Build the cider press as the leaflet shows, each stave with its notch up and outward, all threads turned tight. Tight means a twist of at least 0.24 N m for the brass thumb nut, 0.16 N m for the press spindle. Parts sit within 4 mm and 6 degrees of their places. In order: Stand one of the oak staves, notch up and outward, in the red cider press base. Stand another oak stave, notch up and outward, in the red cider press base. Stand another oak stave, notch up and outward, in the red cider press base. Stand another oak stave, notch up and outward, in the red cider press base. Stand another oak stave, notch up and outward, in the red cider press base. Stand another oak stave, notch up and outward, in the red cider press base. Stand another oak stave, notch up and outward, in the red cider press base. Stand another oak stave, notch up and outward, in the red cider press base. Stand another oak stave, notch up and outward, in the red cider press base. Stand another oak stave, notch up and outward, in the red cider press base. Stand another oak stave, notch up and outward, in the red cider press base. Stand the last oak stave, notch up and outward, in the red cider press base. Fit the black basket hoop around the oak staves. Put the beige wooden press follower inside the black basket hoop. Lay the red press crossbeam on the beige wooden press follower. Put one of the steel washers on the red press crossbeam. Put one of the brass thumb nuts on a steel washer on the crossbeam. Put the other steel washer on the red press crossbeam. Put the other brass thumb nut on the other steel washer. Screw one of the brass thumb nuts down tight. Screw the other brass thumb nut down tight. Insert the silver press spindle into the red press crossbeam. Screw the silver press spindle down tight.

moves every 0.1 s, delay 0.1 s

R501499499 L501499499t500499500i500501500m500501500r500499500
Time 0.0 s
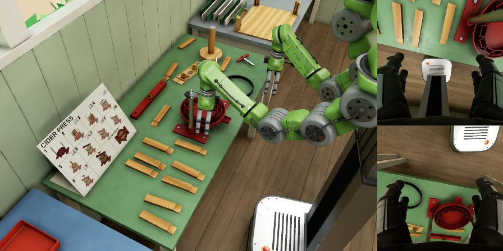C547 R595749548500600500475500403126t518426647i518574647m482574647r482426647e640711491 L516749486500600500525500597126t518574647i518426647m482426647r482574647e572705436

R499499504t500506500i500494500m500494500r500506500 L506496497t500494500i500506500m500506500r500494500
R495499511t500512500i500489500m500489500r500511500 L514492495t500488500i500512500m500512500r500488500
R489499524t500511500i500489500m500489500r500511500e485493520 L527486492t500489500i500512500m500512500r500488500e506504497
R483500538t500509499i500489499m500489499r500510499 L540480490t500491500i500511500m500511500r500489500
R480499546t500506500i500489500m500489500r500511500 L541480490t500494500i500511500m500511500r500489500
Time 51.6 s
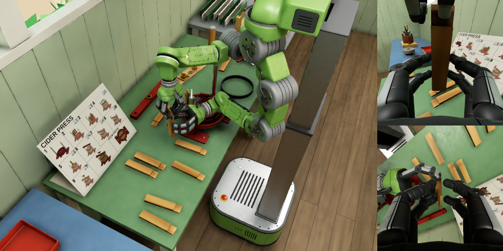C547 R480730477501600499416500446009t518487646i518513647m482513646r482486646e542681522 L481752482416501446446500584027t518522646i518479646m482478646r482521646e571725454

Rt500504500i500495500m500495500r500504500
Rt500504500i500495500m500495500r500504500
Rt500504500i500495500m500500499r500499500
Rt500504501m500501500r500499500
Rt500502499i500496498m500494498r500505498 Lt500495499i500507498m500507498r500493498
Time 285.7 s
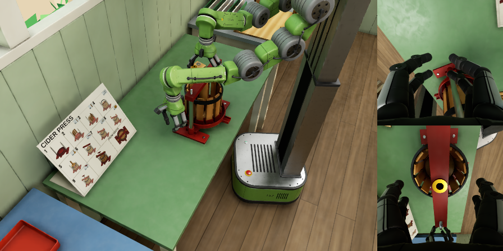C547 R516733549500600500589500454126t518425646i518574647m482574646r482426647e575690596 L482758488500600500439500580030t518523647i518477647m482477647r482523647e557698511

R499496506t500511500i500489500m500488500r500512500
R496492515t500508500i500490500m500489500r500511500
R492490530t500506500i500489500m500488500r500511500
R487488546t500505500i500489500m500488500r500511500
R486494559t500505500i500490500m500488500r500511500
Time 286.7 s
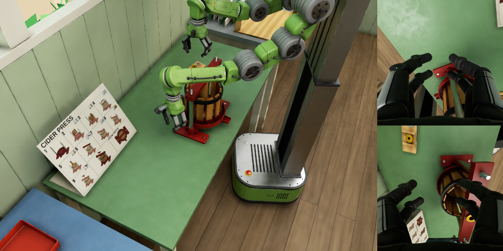C547 R508733589500600500589500454073t518451647i518540643m482537639r482461641e578691613 L482758488500600500439500580030t518523647i518477647m482477647r482523647e557698511

R508533558t500509491i500490492m500491496r500510494e518515520 Le498496500
R510539551t500509488i500492497m500498498r500504498e517519516
R510537539t500511490i500496500m500496500r500505500
R508527526t500509493i500496500
R504514514t500508497r500503500
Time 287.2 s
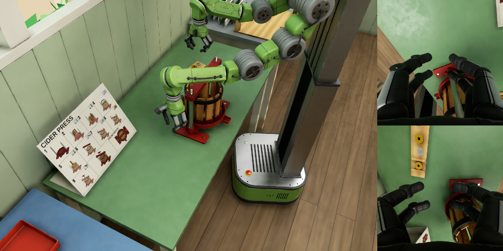C547 R511752618501600500589499454042t518468634i518526630m482526630r482474631e587700623 L483758488500600500439500580030t518523647i518477647m482477647r482523647e557697511

R503506505t500497501i500496499m500497499r500504499
Rt500506497i500487495m500488495r500513495
R501499500500500501500t500501499i500498499m500498499r500502499
Rt500509496i500493497m500493497r500507497
Rt500501501i500507503m500507503r500493503
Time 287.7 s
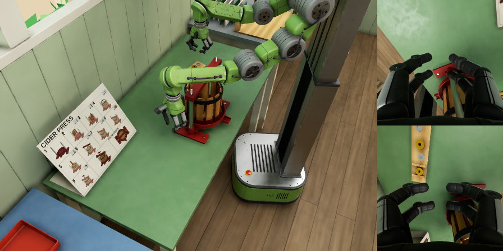C547 R512756621500600500589500454025t518475630i518517628m482517628r482483628e589702624 L482758488500600500439500580030t518523647i518477647m482477647r482523647e557697511

R501502500m500506502r500494502 L501501501
R501507500e498507500 L501506501e498506500
R501514500e498515500 L501514500e499514500
R501521501e498522500 L501521500e499522500
R501526501e498525500 L501526500e499525500
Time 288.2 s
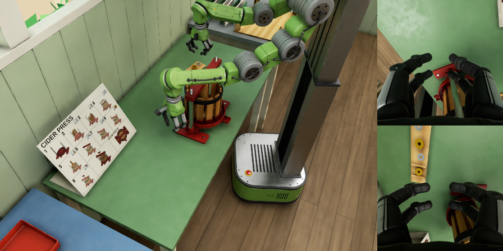C547 R512759621500600500589500454030t518477631i518523631m482523630r482477630e589705624 L483761488500600500439500580030t518523647i518477647m482477647r482523647e556700511

R501530500e499526500 L501529501e499525500
R501526500e499525500 L501525501e499523500
R501523501e498523500 L501522501e499522500
R501521501e498522500 L501520500e499522500
R502520501e498522500 L501520500e499522500
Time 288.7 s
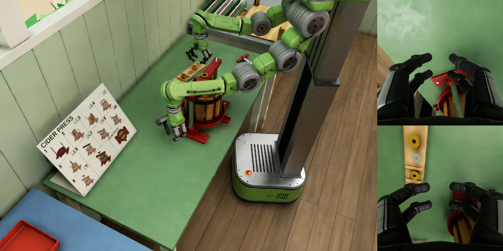C547 R512774621500600500589500454031t518476631i518523631m482523630r482477630e589718624 L482775488500600500439500580030t518523647i518477647m482477647r482523647e556714511

R501516500e498521500 L501517500e499521500
R501510500e498514500 L501510501e499514500
hold
hold
hold
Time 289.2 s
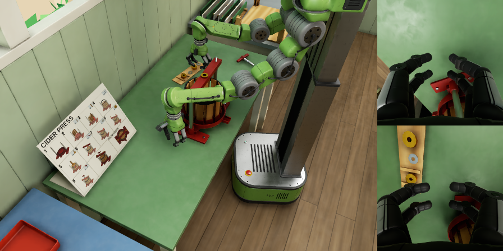C547 R512781621500600500589500454031t518476631i518523631m482523630r482477630e589727624 L482783488500600500439500580030t518523647i518477647m482477647r482523647e556722511

hold
hold
R501504510
R502509521
R504516536500499500500
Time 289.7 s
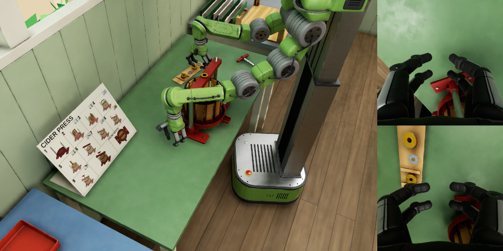C547 R512781623500600500589500454031t518476631i518523631m482523630r482477630e589727625 L482783488500600500439500580030t518523647i518477647m482477647r482523647e556722511

R505522549500498500500
R505526558500498500500
R504527560
R504526559501498500500
R504524555
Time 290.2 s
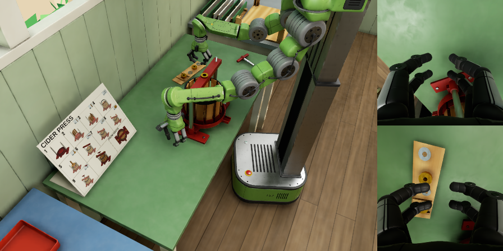C547 R514793648500600499590499457031t518476631i518523631m482523630r482477630e589730631 L482783488500600500439500580030t518523647i518477647m482477647r482523647e556722511

R504518542
R503511527501499501500
R502504513
hold
R501499500500500500500
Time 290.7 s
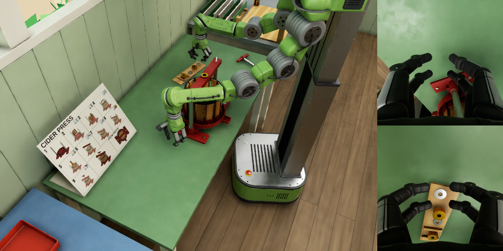C547 R515802668500600500591500459031t518476631i518523631m482523630r482477630e586731637 L482783489500600500439500580030t518523647i518477647m482477647r482523647e556722511

hold
L501499500
hold
hold
R501500499
R500500498
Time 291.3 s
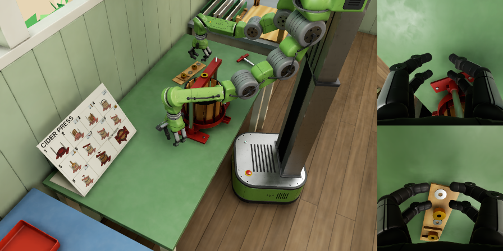C547 R515802668500600500591499459031t518476631i518523631m482523630r482477630e586731637 L482783488500600500439500580030t518523647i518477647m482477647r482523647e556722511

hold
hold
hold
R501504501
R502509501
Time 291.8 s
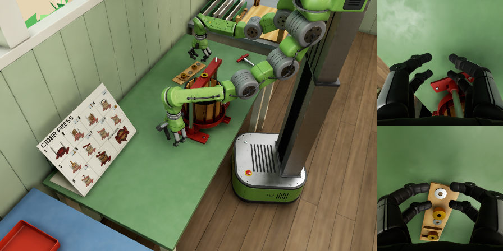C547 R515802667500600500591500459031t518476631i518523631m482523630r482477630e586731637 L482783488500600500439500580030t518523647i518477647m482477647r482523647e556722511

R502513501
R502514501501500501500
R501511501
R501506500t500504500i500497500m500498500r500502500
Rt500507500i500491500m500492500r500508500
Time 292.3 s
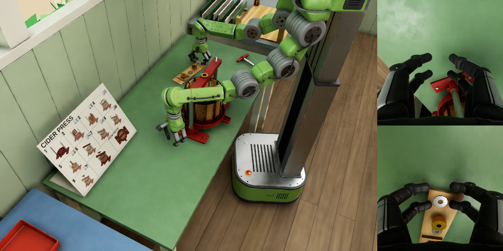C547 R515809668500600500591500459031t518476631i518523631m482523630r482477630e586733637 L482783488500600500439500580030t518523647i518477647m482477647r482523647e556722511

R501501500t500506500i500495500m500490500r500510500
Ri500495500m500495500r500505500
Rt500502500i500495500m500500501r500501500
Rm500500499r500500499
Rt500503500
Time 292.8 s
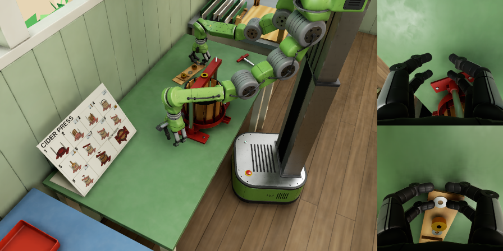C547 R515809668500600500591501459016t518484631i518515631m482518631r482482631e586733637 L482783488500600500439500580030t518523647i518477647m482477647r482523647e556722511

Rt500499499i500499499m500498499r500502499
Rt500501499i500497498m500495499r500505499
Rt500501498i500495497m500493498r500506498
Rm500493497r500507497
Rt500502499i500496498m500492496r500508496
Rt500502499m500491496r500509496
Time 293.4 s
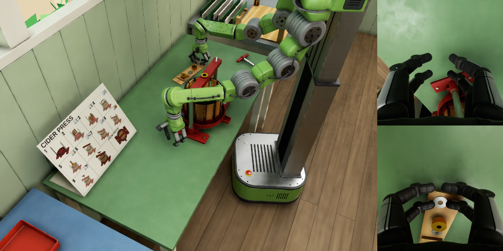C547 R515809668500600500591500459008t518485629i518509628m482518631r482482631e586733637 L482783488500600500439500580030t518523647i518477647m482477647r482523647e556722511

Ri500497499r500510496 L501499499
R501498500i500498499 L501497496
R501495500 L501495490
R501491500 L501492483
R501488500 L501490478
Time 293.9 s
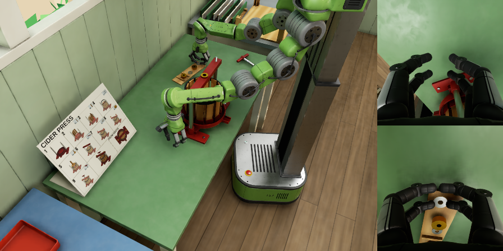C547 R515808668500600500591500459003t518487628i518506627m482518631r482482631e586733637 L482781485500600500439500580030t518523647i518477647m482477647r482523647e556721510

R501486499m500490495 L501490480
R500484498 L501493486
R499481490 L501497493
R497476479500501500500
R494469464
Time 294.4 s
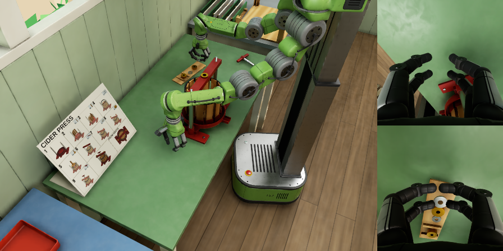C547 R515799664499600501591501459002t518487628i518506627m482518631r482482631e587731636 L482778478500600500439500580030t518523647i518477647m482477647r482523647e554718506

R492464451501501501500
R489462444501501500500
R487462442
R486464441499499498500
R486467440499498498500e480481485 Le499500500
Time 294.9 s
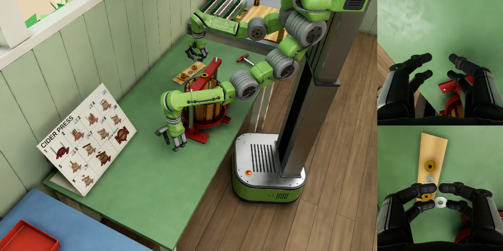C547 R509780637499600503590502457002t518487628i518506627m482518631r482482631e587727629 L482778478500600500439500580030t518523647i518477647m482477647r482523647e554718506

R487470439498497498500e479480483 Le499501500
R489471437497496498500
R492470436497495499500
R493469436497494499500
R494467437496494500500
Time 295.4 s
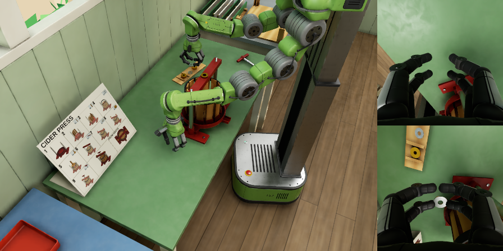C547 R503764603502600500593498464002t518487628i518506627m482518631r482482631e577718619 L482778478500600500439500580030t518523647i518477647m482477647r482523647e554719506

R494465439496494501500
R494463441497494502500
R494462442497495502500
R495464442497496502500
R496468441498497502500
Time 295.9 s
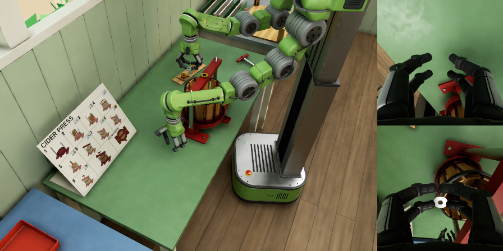C547 R499745570500600496596499474002t518487628i518506627m482518631r482482631e567706605 L482778478500600500439500580030t518523647i518477647m482477647r482523647e554719506

R500474438500499502500
R503481437501501501500
R506489440502503501500
R508496447502503500500
R508499460502503500500
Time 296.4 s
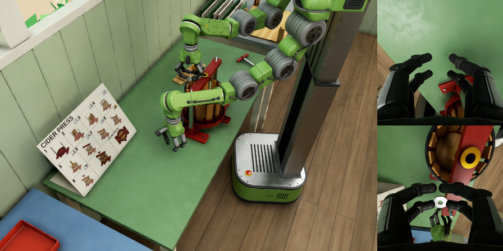C547 R500735536499600499596501473002t518487628i518506627m482518631r482482631e560694585 L482778478500600500439500580030t518523647i518477647m482477647r482523647e554719506

R507500472 L501498502
R505501483500502501500
R503500491
R502499497
hold
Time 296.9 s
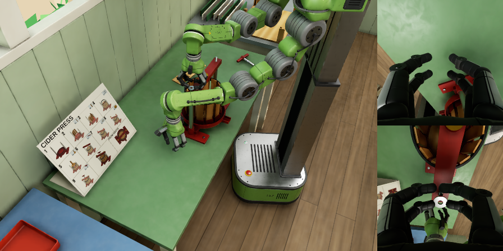C547 R502735524499600501595501470002t518487628i518506627m482518631r482482631e559689575 L482778478500600500439500580030t518523647i518477647m482477647r482523647e554719506

hold
hold
hold
R502499503
hold
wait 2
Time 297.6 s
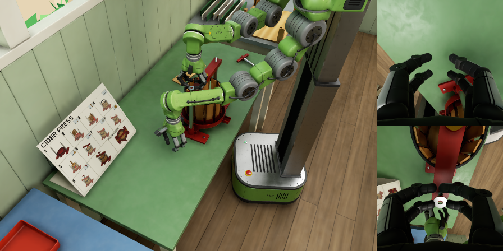C547 R502735524499600500595501470002t518487628i518506627m482518631r482482631e559689575 L482778478500600500439500580030t518523647i518477647m482477647r482523647e554719506

R501500501
R501501501500500499500
R501502501501500499500
R501503501
R502505501
R502507502
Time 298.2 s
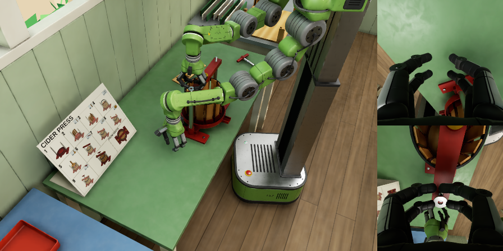C547 R502737524500600502595500470002t518487628i518506627m482518631r482482631e558689575 L482778478500600500439500580030t518523647i518477647m482477647r482523647e554719506

R502506502
R502503501
R502501501
hold
hold
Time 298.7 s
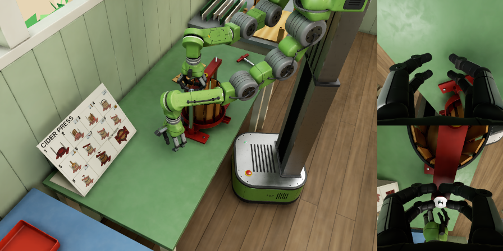C547 R502739524500600501595501470002t518487628i518506627m482518631r482482631e559691575 L482778478500600500439500580030t518523647i518477647m482477647r482523647e554719506

R501501502 L504494502500493500500
R501503502 L506488503500485500500
R502505502 L509480505500474500500
R502505502r500509495 L512472507500464500500
Rt500498501i500504501m500494497r500506496 L514469508500459500500
